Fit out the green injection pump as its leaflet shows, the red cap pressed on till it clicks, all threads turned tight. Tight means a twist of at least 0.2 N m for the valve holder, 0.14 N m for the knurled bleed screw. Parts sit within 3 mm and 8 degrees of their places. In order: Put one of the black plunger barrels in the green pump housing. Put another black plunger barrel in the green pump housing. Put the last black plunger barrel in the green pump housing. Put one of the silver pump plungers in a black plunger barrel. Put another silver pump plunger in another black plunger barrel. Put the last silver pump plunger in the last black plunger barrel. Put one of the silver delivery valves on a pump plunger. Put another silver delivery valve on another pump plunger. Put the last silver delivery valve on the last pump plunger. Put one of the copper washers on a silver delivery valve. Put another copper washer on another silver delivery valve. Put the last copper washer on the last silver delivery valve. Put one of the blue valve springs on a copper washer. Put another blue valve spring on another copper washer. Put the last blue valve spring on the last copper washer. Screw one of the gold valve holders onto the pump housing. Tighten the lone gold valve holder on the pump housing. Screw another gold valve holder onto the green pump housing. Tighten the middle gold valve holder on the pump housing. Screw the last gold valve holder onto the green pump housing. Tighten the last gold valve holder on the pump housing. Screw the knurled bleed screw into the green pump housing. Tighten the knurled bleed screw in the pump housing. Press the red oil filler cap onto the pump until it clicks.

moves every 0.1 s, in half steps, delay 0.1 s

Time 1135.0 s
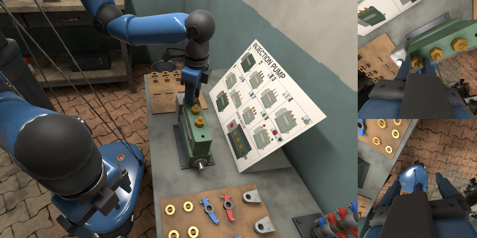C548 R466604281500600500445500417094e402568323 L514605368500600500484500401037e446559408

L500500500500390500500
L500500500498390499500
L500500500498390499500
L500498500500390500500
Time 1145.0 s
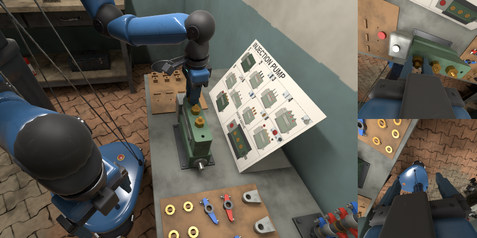C548 R466604281500600500445500417094e402568323 L514605368500600500499500400027e446559408

L500500500500610500500
L500500500500610500500
L500500500500610500500
L500500500500610500500
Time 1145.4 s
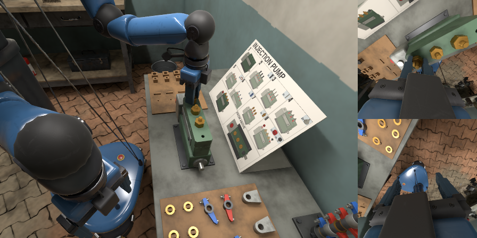C548 R466604281500600500445500417094e402568323 L514605368500600500425500433027e446559408

L500500500500610500500
L500500500500610500500
L500500500500610500500
L500500500500610500500
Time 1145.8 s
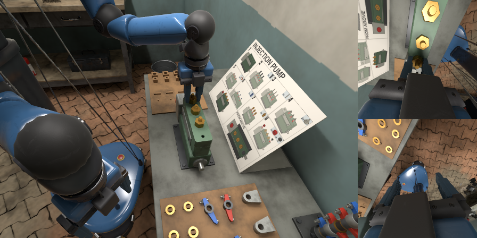C548 R466604281500600500445500417094e402568323 L514605368500600500400500501027e446559408

L500500500500610500500
L498500499500610500500
L498500499500610500500
L498500499500612500500
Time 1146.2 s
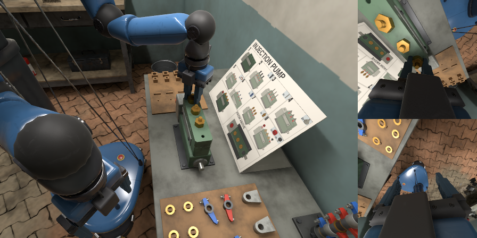C548 R466604281500600500445500417094e402568323 L514605368500600500441500581027e446559408

L498500499500612500500
L498500499500604500500
L498500499500592500500
L498500499500566500500
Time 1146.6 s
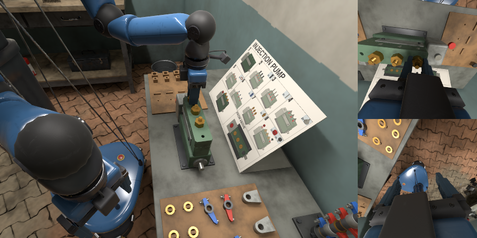C548 R466604281500600500445500417094e402568323 L514605368500600500507500600027e446559408

L498500499500530500500
hold
hold
L498500499500500500510
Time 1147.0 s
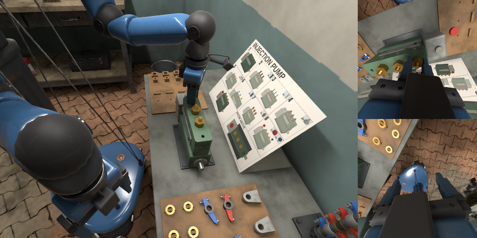C548 R466604281500600500445500417094e402568323 L514605368500600500529500596027e446559408

hold
hold
hold
L500500500500494500500
L501500503500464500500
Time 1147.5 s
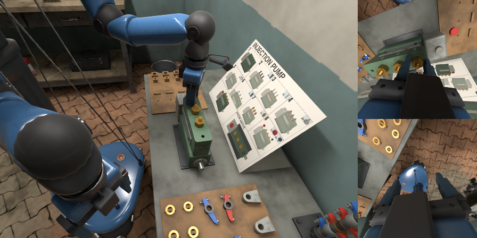C548 R466604281500600500445500417094e402568323 L513605367500600500527500596037e446559408

L501500503500432500500
L500498500500410500500
L500498500500396500500
L500500500500390500500
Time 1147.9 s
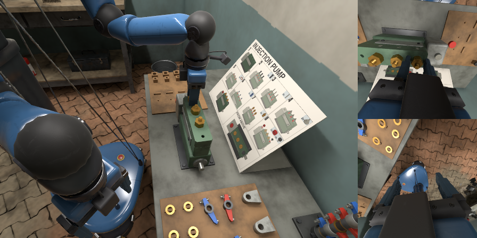C548 R466604281500600500445500417094e402568323 L514605368500600500474500597037e446559408

L500500500500390500500
L500500500500390500500
L500500500500390500500
L498500499500390500500
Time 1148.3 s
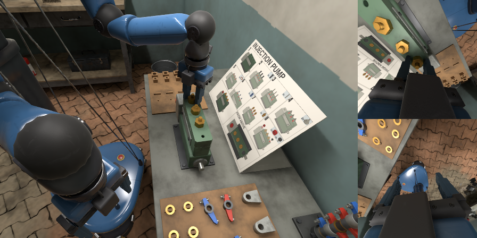C548 R466604281500600500445500417094e402568323 L514605368500600500411500545037e446559408

L498498499500390500500
L500498500500390500500
L500500500500390500500
L500500500499390502500
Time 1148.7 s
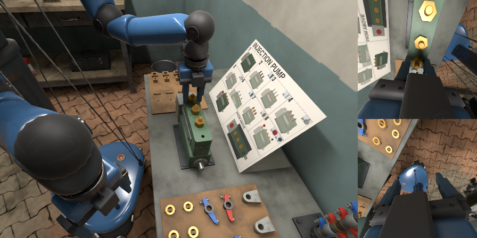C548 R466604281500600500445500417094e402568323 L514605368501600500407500464037e446559408

L499500502499390502500
L499498502500390500500
L500500500500390500500
L500500500500390500500
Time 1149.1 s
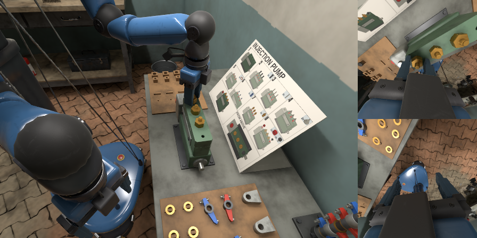C548 R466604281500600500445500417094e402568323 L514605368500600500464500407037e446559408

L500500500500390500500
L500498500500390500500
L500498500500390500500
L500500500500390500500
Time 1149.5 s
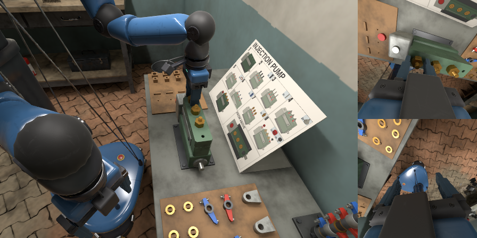C548 R466604281500600500445500417094e402568323 L514605368500600500555500416037e446559408

L500500500500390500500
L500500500500390500500
L500500500500392500500
L500500500500402500500
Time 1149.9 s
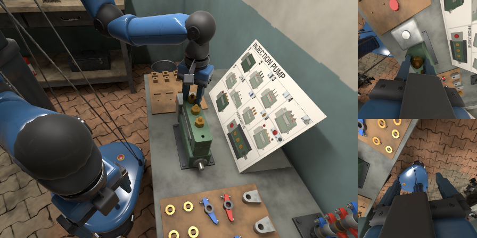C548 R466604281500600500445500417094e402568323 L514605368500600500597500474037e446559408

L500498500500418500500
L500498500500452500500
hold
L498500499501498498500
